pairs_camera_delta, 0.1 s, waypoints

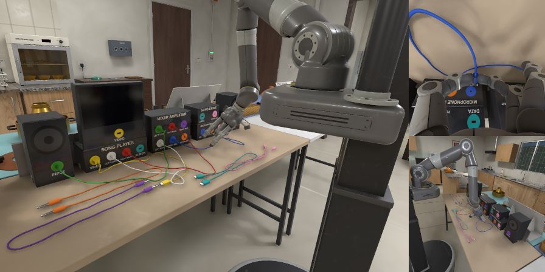R 83 0 1194, -44 73 52, -62 18 -77, 6, tips 0 -18 158, 30 102 172, 0 11 161, -30 103 172. Base. Camera 437, 4 -95 -32

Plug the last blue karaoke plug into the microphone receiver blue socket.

position x=-23 y=+4 z=+19 rotation rx=-0.1 ry=+7.0 rz=+2.4 grip=-6 thumb thumb_x=+0 thumb_y=+19 thumb_z=-13 index index_x=+0 index_y=-1 index_z=+1 middle middle_x=+0 middle_y=-28 middle_z=-20 ring ring_x=+0 ring_y=-2 ring_z=+1 | base forward=+0 left=+0 turn_left=+0.0
